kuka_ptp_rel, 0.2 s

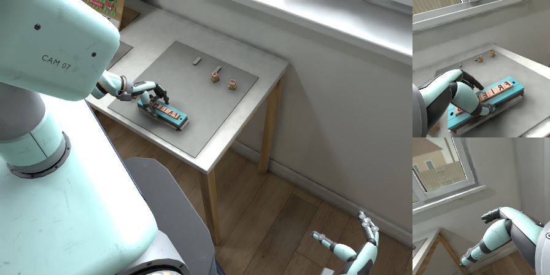R joints -10 55 -15 124 60 -17 64, 388 -210 164, 24 87 -43, 97 -23 6, 81, tips 13 -10 103, 18 89 104, 3 90 105. L joints -27 76 -24 122 -10 -25 128, 278 353 35, 19 -46 -87, -92 -38 0, 25, tips 14 -13 105, 13 -64 105, 5 -37 56. Torso joints 287. Base. Camera 85 -278 832, 26 49 -84, 84 -54 -6

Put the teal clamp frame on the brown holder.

L: PTP_REL {A1 -0.05, A2 0.04, A3 0.07, A4 0.03, A5 0.03, A6 0.02, A7 -0.01}
L: GRIP(29.1)
L: SET_thumb({thumb_x 0.0, thumb_y 8.6, thumb_z 0.5})
L: SET_index({index_x -0.4, index_y -8.3, index_z 0.7})
